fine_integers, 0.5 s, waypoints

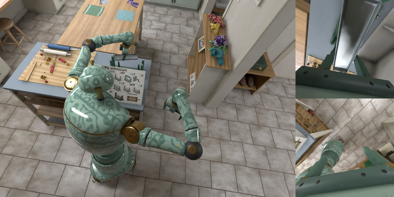R 341 -331 278, 0 0 -100, 0 -100 0, 110. L 565 290 219, -11 19 -98, -73 -68 -5, 55. Base. Camera -206 -438 1219, 48 27 -84, 60 -80 9
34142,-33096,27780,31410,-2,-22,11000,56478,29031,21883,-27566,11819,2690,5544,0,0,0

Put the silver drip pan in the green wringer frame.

34112,-33040,27808,31417,-3,-19,11000,57296,28221,12998,-25689,15283,3323,4530,2,-5,0
